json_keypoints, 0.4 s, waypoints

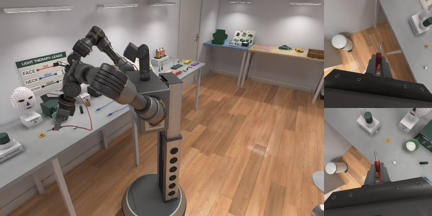R 525 -217 384, 47 0 -88, 1 -100 0, 13. L 525 216 381, 47 0 -88, 0 -100 0, 13. Base. Camera 331 1078 909, -30 -82 -49, -94 33 1
{"right": {"points": [468.8, -217.8, 490.0, 525.3, -200.7, 384.2, 525.4, -234.1, 384.2]}, "left": {"points": [468.8, 215.8, 487.3, 525.3, 198.8, 381.4, 525.2, 232.3, 381.4]}, "base": [0.0, 0.0, 0.000]}

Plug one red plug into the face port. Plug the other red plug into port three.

{"right": {"points": [468.5, -219.0, 490.0, 525.1, -208.5, 384.2, 525.2, -228.5, 384.2]}, "left": {"points": [468.4, 214.5, 487.6, 525.0, 204.2, 381.8, 524.9, 224.7, 381.8]}, "base": [51.8, -6.3, -0.250]}
